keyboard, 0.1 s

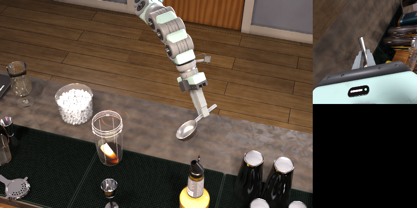R 154 1244 1226, 34 79 -51, 48 -61 -64, 14. Base. Camera 1361, -1 70 72, 100 1 0

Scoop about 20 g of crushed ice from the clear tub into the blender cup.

> a14 r6 w1 e4 l2 x14
